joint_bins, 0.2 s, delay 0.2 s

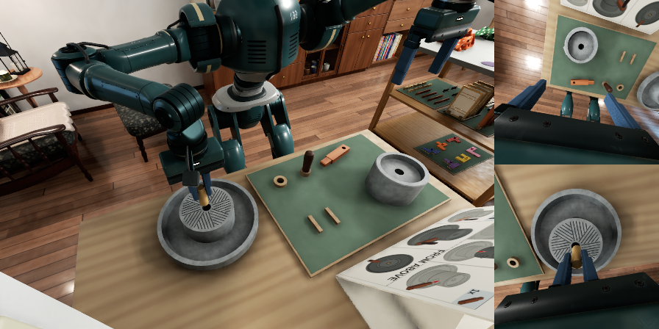R joints 98 68 -95 102 -87 91 -147, 445 -360 138, 1 1 -100, 0 -100 -1, 18. L joints 125 29 -105 81 -61 98 -130, 486 149 319, 0 0 -100, 0 -100 0, 110. Torso joints 347. Base. Camera 780 -402 535, -65 30 -70, 43 90 -2

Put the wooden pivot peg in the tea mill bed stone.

126 128 127 129 127 126 129 0 128 128 128 128 128 128 128 255 128 128 128 128
